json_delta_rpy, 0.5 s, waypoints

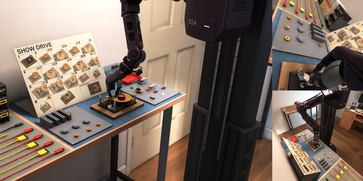R 188 -371 84, 0 -1 -100, 91 -42 0, 1, tips 12 29 105, 14 49 106, 6 38 53, -8 35 48, -18 35 43. Base. Camera 1024 763 754, -59 -69 -41, -78 63 6

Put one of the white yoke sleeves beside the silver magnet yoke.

{"arm": {"position": {"x": 14.8, "y": 8.0, "z": -9.9}, "rotation": {"roll": 0.0, "pitch": -0.1, "yaw": -0.7}, "grip": 0.00, "thumb": {"thumb_x": 1.2, "thumb_y": 11.6, "thumb_z": -3.7}, "index": {"index_x": 1.6, "index_y": -10.6, "index_z": -3.8}, "middle": {"middle_x": 0.0, "middle_y": -0.6, "middle_z": 0.6}, "ring": {"ring_x": -0.1, "ring_y": -0.7, "ring_z": 0.4}, "little": {"little_x": 0.3, "little_y": 0.0, "little_z": -0.1}}, "base": {"forward": 0.1, "left": -0.1, "turn_left": 0.0}}
